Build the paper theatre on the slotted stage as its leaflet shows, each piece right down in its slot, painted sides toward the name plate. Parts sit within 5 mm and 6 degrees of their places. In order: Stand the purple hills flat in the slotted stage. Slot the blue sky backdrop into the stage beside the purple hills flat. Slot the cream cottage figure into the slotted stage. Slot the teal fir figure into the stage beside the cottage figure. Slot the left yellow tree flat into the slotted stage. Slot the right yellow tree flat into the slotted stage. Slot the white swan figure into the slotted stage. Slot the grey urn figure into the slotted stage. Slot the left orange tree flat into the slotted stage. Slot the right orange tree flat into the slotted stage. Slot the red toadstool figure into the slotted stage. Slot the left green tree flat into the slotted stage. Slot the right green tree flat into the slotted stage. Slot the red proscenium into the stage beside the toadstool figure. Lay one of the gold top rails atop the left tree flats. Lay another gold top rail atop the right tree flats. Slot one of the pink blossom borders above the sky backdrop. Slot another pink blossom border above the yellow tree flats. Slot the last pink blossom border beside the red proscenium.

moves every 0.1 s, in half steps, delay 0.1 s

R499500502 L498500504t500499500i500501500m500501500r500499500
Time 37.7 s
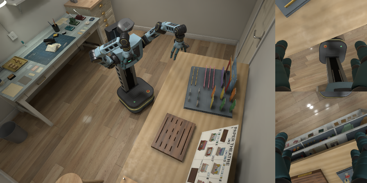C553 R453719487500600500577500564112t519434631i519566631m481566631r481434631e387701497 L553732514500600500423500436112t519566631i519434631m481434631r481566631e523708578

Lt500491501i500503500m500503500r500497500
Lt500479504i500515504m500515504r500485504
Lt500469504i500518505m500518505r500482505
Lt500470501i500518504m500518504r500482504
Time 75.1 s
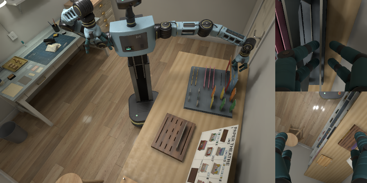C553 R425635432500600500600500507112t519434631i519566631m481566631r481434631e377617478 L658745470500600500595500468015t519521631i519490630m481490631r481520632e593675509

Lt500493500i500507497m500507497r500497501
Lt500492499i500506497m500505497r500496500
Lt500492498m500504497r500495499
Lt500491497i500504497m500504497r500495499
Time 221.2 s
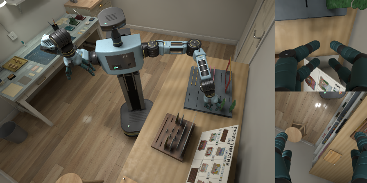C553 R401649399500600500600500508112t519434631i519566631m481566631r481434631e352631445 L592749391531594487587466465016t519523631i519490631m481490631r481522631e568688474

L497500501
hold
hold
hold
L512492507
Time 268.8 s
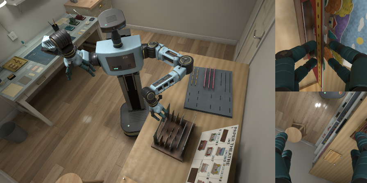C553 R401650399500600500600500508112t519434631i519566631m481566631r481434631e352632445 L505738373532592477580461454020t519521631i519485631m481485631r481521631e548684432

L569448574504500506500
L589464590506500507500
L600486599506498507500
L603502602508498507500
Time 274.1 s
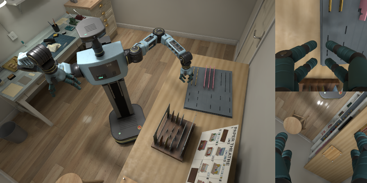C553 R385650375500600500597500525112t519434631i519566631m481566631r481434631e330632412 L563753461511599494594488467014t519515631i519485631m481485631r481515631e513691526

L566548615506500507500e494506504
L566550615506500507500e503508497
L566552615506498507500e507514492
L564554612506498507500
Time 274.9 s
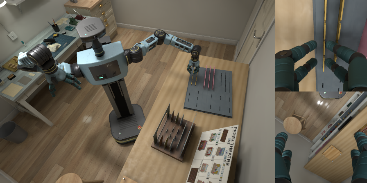C553 R385650375500600500597500525112t519434631i519566631m481566631r481434631e330633412 L584771498501600498595499468014t519515631i519485631m481485631r481515631e515695524

L522536541
L513528522
L505518509
hold
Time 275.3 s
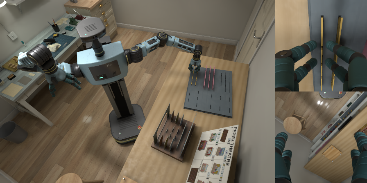C553 R385650375500600500597500525112t519434631i519566631m481566631r481434631e329633412 L589777506500600499595500468014t519515631i519485631m481485631r481515631e518697520

hold
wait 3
L498498499
L496498498
hold
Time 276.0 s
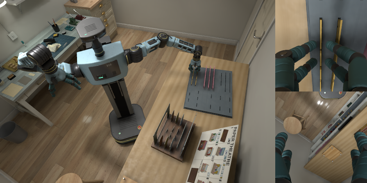C553 R385650375500600500597500525112t519434631i519566631m481566631r481434631e330633412 L590779507500600500595500468014t519515631i519485631m481485631r481515631e519698520

L496498498
hold
hold
hold
L497508501
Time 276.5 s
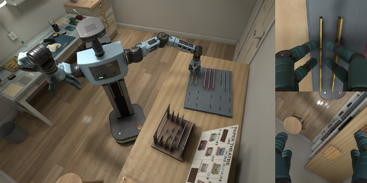C553 R385650375500600500597500525112t519434631i519566631m481566631r481434631e330633412 L590779506500600500595500468014t519515631i519485631m481485631r481515631e518698520

L497518503e500516496
L498526504
L498528504
L497520501500500500500
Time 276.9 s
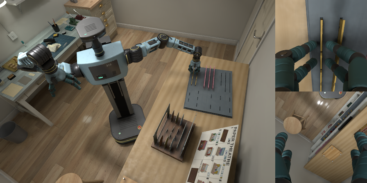C553 R385650375500600500597500525112t519434631i519566631m481566631r481434631e329632412 L590782506500600500595500468014t519515631i519485631m481485631r481515631e519699519

hold
hold
hold
hold
hold
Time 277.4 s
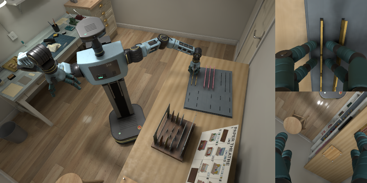C553 R385650375500600500597500525112t519434631i519566631m481566631r481434631e329632412 L589784507500600500595500468014t519515631i519485631m481485631r481515631e519701518

Lt500495500i500505500m500504500r500495500
hold
Lt500495500i500505500m500505500r500495500
Lt500495500i500505500m500505500r500495500
Lt500495500i500505500m500505500r500495500
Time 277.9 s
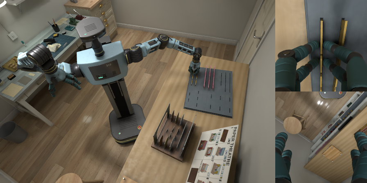C553 R385650375500600500597500525112t519434631i519566631m481566631r481434631e329632412 L589784506500600500595500468004t519511631i519490631m481489631r481510631e519701518

Lt500495500i500505500m500505500r500495500
Lt500499500i500501500m500501500r500499500
Lt500494497i500509496m500508496r500491496
Lt500489494i500517491m500516491r500483491
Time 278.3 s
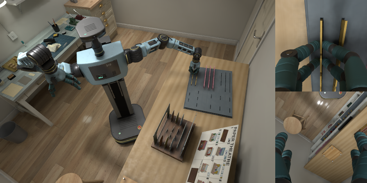C553 R385650375500600500597500525112t519434631i519566631m481566631r481434631e329632412 L589784506500600500595500468000t519508632i519492632m481492632r481508632e519701518

Lt500485492i500523487m500522488r500478487
Lm500521488
hold
Li500521488
hold
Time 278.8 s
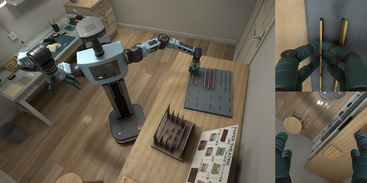C553 R385650375500600500597500525112t519434631i519566631m481566631r481434631e329632412 L589784506500600500595500468000t519506631i519493631m481493630r481507631e519701518

hold
L497492501
L497484501
L497476501
L497468501
L499464502
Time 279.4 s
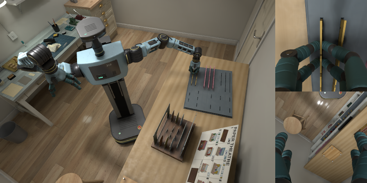C553 R385650375500600500597500525112t519434631i519566631m481566631r481434631e329632412 L589782506500600500595500468000t519506631i519493631m481493630r481507631e519700519

L497466501
L497476501
hold
hold
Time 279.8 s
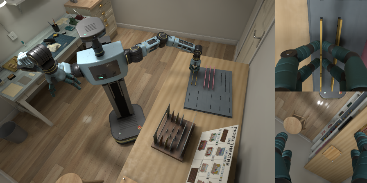C553 R385650375500600500597500525112t519434631i519566631m481566631r481434631e329632412 L589777507500600500595500468000t519506631i519493631m481493630r481507631e518697520

hold
hold
L490492487500496500500
L482484471500494500500
L470474451500490500500
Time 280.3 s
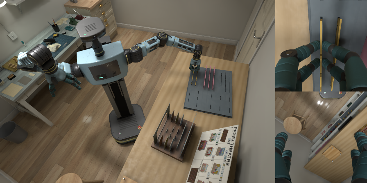C553 R385650375500600500597500525112t519434631i519566631m481566631r481434631e329632412 L589776506500600500595500468000t519506631i519493631m481493630r481507631e518697520

L462464433500486500500e484486517
L453454414499480502500e485486516
L446448400499474502500
L440442392499468502500
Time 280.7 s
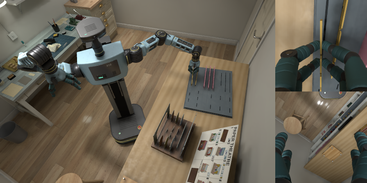C553 R385650375500600500597500525112t519434631i519566631m481566631r481434631e330633412 L584771496500600500597500475000t519506631i519493631m481493630r481507631e515695523

L439440389499464502500
L437436388499460502500e506486496
L437434388497458501500e510494491
L437432388497456501500e518498483
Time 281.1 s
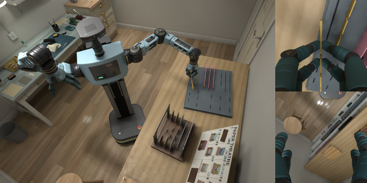C553 R385650375500600500597500525112t519434631i519566631m481566631r481434631e330632412 L575762478500600501600500494000t519506631i519493631m481493630r481507631e515691524

L439432389497454501500e525496476
L439430389499454502500e532494468
L439430389499452502500e538496459
L439428389498452504500e544498449
